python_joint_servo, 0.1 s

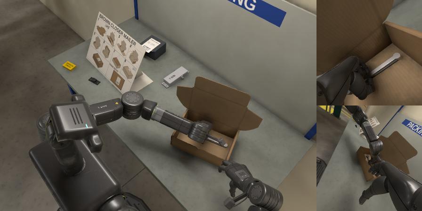R joints 62 76 -43 104 115 -76 -42, 416 -317 172, 4 10 -99, 38 92 11, 81, tips 15 -2 124, 21 94 125, 4 95 125, -12 94 121, -28 96 106. L joints 80 -7 -89 60 40 -85 91, 579 -82 1, 0 0 -100, -93 -36 0, 6, tips 18 -32 107, 18 -61 109, 6 -45 62, -10 -43 56, -22 -42 51. Torso joints 279. Base. Camera -8 -411 1107, 39 45 -80, 76 -65 0
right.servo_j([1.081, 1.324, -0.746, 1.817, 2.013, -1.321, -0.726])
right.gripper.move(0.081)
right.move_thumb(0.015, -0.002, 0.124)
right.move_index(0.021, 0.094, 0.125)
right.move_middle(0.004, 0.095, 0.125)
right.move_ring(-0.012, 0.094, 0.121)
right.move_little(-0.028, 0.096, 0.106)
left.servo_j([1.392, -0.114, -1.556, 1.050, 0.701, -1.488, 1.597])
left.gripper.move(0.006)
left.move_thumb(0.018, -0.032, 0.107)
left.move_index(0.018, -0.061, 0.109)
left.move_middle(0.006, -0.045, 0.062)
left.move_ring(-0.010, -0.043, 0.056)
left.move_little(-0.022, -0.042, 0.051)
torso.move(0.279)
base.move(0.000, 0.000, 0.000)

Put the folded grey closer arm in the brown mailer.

right.servo_j([1.082, 1.324, -0.745, 1.817, 2.013, -1.322, -0.725])
right.gripper.move(0.066)
right.move_thumb(0.015, 0.003, 0.125)
right.move_index(0.021, 0.082, 0.125)
right.move_middle(0.004, 0.083, 0.125)
right.move_ring(-0.012, 0.081, 0.121)
right.move_little(-0.028, 0.087, 0.109)
left.servo_j([1.387, -0.114, -1.559, 1.047, 0.701, -1.486, 1.597])
left.gripper.move(0.010)
left.move_thumb(0.018, -0.029, 0.107)
left.move_index(0.018, -0.064, 0.109)
left.move_middle(0.006, -0.045, 0.063)
left.move_little(-0.021, -0.041, 0.051)
